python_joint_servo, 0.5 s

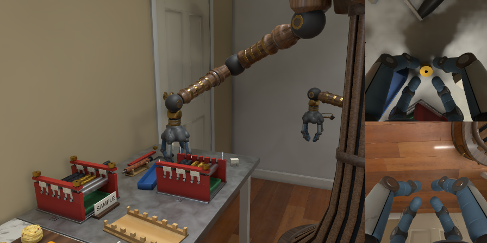R joints -50 -24 51 117 18 -100 -66, 421 -357 725, 0 -1 -100, 32 95 -1, 31, tips 0 -25 178, 26 0 179, 0 26 178, -26 0 179. L joints -6 69 112 95 -66 -71 23, 488 623 785, 0 0 -100, 50 -87 0, 42, tips 0 31 179, 31 0 179, 0 -30 179, -31 0 179. Torso joints 415. Base. Camera -685 1362 1309, 81 -54 -23, -56 -83 -3
right.servo_j([-0.877, -0.414, 0.887, 2.034, 0.316, -1.750, -1.150])
right.gripper.move(0.031)
right.move_thumb(0.000, -0.025, 0.178)
right.move_index(0.026, 0.000, 0.179)
right.move_middle(0.000, 0.026, 0.178)
right.move_ring(-0.026, 0.000, 0.179)
left.servo_j([-0.106, 1.204, 1.957, 1.656, -1.144, -1.245, 0.399])
left.gripper.move(0.042)
left.move_thumb(0.000, 0.031, 0.179)
left.move_index(0.031, 0.000, 0.179)
left.move_middle(0.000, -0.030, 0.179)
left.move_ring(-0.031, 0.000, 0.179)
torso.move(0.415)
base.move(0.000, 0.000, 0.000)

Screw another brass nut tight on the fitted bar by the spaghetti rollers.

right.servo_j([-0.877, -0.415, 0.886, 2.034, 0.316, -1.749, -1.150])
right.move_thumb(0.000, -0.026, 0.178)
right.move_index(0.027, 0.000, 0.179)
right.move_middle(0.000, 0.025, 0.178)
left.servo_j([-0.106, 1.198, 1.962, 1.649, -1.139, -1.239, 0.402])
left.gripper.move(0.040)
left.move_thumb(0.000, 0.028, 0.179)
left.move_index(0.028, 0.000, 0.179)
left.move_middle(0.000, -0.028, 0.179)
left.move_ring(-0.028, 0.000, 0.179)
